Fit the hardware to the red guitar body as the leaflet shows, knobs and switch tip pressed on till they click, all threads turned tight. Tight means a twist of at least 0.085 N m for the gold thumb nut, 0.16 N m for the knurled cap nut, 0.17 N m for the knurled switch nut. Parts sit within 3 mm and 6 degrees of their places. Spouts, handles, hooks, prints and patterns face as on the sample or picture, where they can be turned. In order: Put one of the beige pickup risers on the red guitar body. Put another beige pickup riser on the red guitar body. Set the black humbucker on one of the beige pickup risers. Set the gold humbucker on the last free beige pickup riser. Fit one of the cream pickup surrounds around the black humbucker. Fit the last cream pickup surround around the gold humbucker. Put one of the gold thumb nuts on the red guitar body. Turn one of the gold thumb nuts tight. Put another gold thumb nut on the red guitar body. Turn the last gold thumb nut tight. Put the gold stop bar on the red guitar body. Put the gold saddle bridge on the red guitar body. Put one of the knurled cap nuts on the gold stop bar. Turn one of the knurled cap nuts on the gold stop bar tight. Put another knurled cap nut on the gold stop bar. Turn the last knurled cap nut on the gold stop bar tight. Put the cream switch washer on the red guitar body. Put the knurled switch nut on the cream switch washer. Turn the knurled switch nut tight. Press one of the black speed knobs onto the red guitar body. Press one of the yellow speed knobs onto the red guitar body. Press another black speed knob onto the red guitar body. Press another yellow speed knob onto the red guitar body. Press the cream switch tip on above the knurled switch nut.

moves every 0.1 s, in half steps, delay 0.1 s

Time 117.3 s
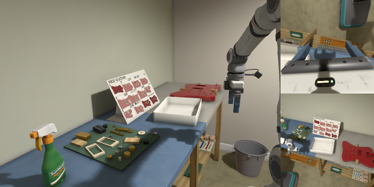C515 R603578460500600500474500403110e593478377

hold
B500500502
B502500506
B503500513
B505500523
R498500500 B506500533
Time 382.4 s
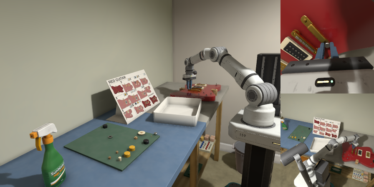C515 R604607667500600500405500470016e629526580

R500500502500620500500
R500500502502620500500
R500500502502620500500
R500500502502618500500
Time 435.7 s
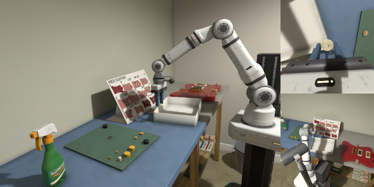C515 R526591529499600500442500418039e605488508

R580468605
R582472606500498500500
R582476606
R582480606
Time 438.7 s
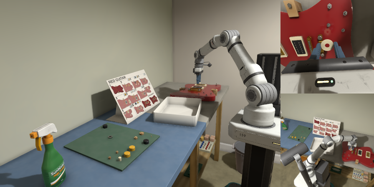C515 R619591649500600500449500414039e639501563

B478500495
B471500492
B465501489
B460501486
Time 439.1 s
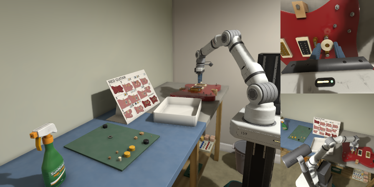C515 R625590655500600500449500414039e645501569

B456501486
B453502486
B451502486
B452503487
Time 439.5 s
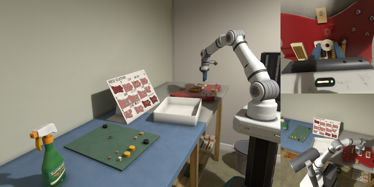C515 R641590669500600500447500415039e658501583

B454503490
B457503494
B461504499
B467504501
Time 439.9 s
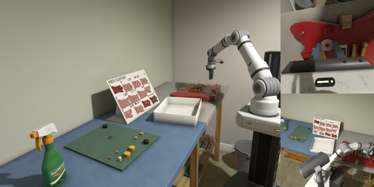C515 R660591685500600500443500418039e673501598

B473505504
B480505508
B488505509
hold
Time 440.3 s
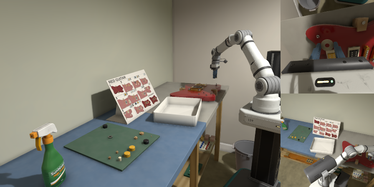C515 R671591694500600500441500419039e682501606

hold
hold
hold
hold
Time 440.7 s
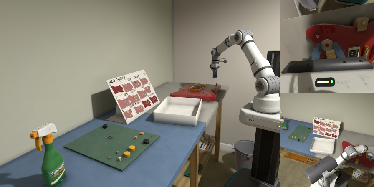C515 R670591694500600500442500419039e683501607

R509504507 B500500500
R517510515
R528518526500498500500
R532522530
